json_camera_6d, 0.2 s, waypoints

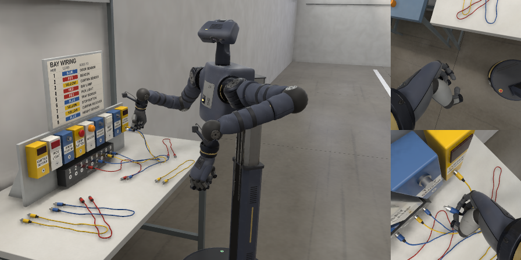R -353 10 2168, -29 93 -22, 0 23 97, 0, tips 18 38 105, 18 61 106, 7 45 62, -10 43 56, -22 42 51. L 43 199 1398, 38 71 60, 76 -61 23, 11, tips 17 -29 107, 18 -65 107, 7 -44 74, -10 -41 66, -21 -39 59. Base. Camera 803, 2 -96 -29
{"right": {"position": [-0.353, 0.010, 2.168], "rotation": [-0.959, -0.278, 0.063, -0.001, 0.227, 0.974], "gripper": 0.000, "thumb": [0.018, 0.038, 0.105], "index": [0.018, 0.061, 0.106], "middle": [0.007, 0.045, 0.062], "ring": [-0.010, 0.043, 0.056], "little": [-0.022, 0.042, 0.051]}, "left": {"position": [0.043, 0.199, 1.398], "rotation": [-0.527, -0.365, 0.767, 0.761, -0.605, 0.235], "gripper": 0.011, "thumb": [0.017, -0.029, 0.107], "index": [0.018, -0.065, 0.107], "middle": [0.007, -0.044, 0.074], "ring": [-0.010, -0.041, 0.066], "little": [-0.021, -0.039, 0.059]}, "base": [0.000, 0.000, 0.000]}

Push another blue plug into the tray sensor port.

{"right": {"position": [-0.357, 0.011, 2.172], "rotation": [-0.909, -0.330, 0.255, 0.165, 0.277, 0.947], "gripper": 0.000, "thumb": [0.019, 0.054, 0.095], "index": [0.022, 0.044, 0.096], "middle": [0.007, 0.045, 0.062], "ring": [-0.010, 0.043, 0.055], "little": [-0.021, 0.042, 0.051]}, "left": {"position": [0.043, 0.199, 1.398], "rotation": [-0.527, -0.366, 0.767, 0.761, -0.605, 0.235], "gripper": 0.011, "thumb": [0.017, -0.029, 0.106], "index": [0.017, -0.065, 0.107], "middle": [0.007, -0.044, 0.074], "ring": [-0.010, -0.041, 0.066], "little": [-0.021, -0.039, 0.059]}, "base": [0.000, 0.000, 0.000]}
